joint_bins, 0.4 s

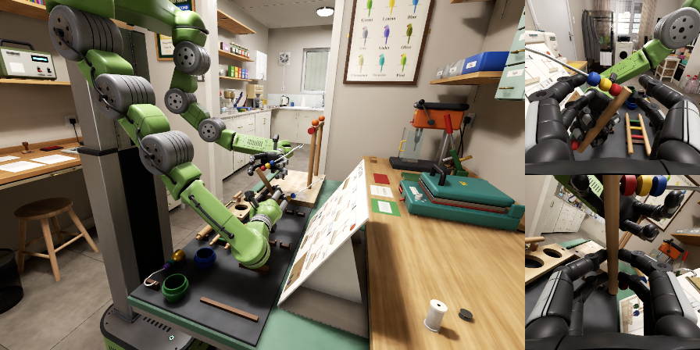R joints 1 37 -6 24 136 -128 -22, 497 39 147, -15 98 13, 84 5 55, 10, tips 18 -12 146, 18 14 146, -18 14 146, -18 -13 146. L joints 14 -21 59 45 130 -121 35, 465 36 230, 10 -100 -2, -100 -10 0, 70, tips 18 43 146, 18 -43 147, -18 -43 147, -18 44 147. Torso joints 735. Base. Camera 737 -637 462, -36 87 -33, 92 39 3

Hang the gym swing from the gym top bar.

137 60 164 206 123 150 203 0 128 128 128 128 128 128 128 128 128 128 128 128 136 131 127 124 134 115 133 142 128 128 128 128 128 128 128 128 128 128 128 128 130 128 128 128
